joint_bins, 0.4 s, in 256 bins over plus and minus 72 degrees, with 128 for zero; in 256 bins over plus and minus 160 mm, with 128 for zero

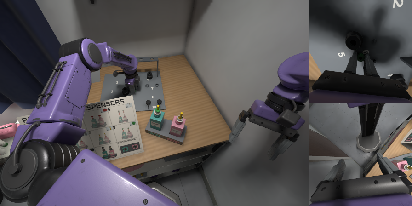R joints 162 -4 14 109 35 -96 41, 362 -146 312, -48 0 -88, 0 100 0, 94. L joints 106 29 10 61 -10 -54 -68, 580 429 28, 0 0 -100, 96 27 0, 23. Torso joints 773. Base. Head 28 54. Camera 115 34 700, 52 27 -81, 46 -89 0

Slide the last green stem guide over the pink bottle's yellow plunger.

128 128 128 128 128 128 128 255 135 129 126 133 128 125 129 46 128 128 128 128 128 128
